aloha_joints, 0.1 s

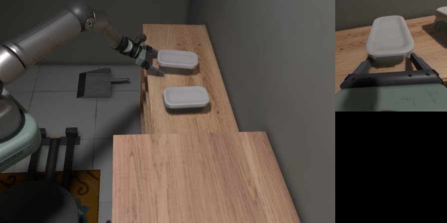R joints -9 79 10 63 -102 58 -44, 784 13 694, 60 -66 -45, -74 -67 0, 110. Torso joints 469. Base. Camera -122 -788 1662, 54 43 -73, 69 -72 8
[-0.161, 1.380, 0.176, 1.108, -1.775, 1.009, -0.774, 1.00, 0.469, 0.000, 0.000, 0.000]

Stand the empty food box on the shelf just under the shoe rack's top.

[-0.147, 1.399, 0.169, 1.066, -1.774, 0.987, -0.798, 1.00, 0.469, 0.000, 0.000, 0.000]
